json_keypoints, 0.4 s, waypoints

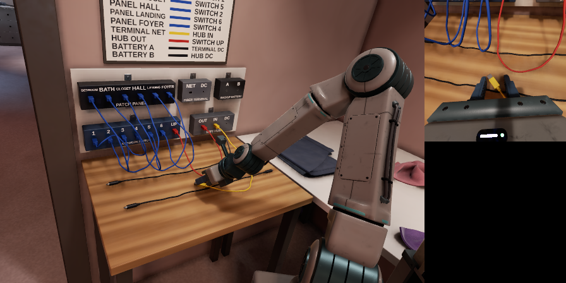R 327 -421 33, 53 -47 -70, -67 -74 -1, 38. Base. Camera 303 333 555, 2 -89 -45, -99 -8 11
{"arm": {"points": [263.4, -364.9, 117.9, 346.5, -399.8, 33.5, 307.7, -443.0, 33.2]}, "base": [0.0, 0.0, 0.000]}

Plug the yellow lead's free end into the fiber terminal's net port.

{"arm": {"points": [264.7, -370.0, 112.1, 348.7, -401.3, 27.3, 311.4, -445.9, 26.7]}, "base": [0.0, -0.1, 0.000]}
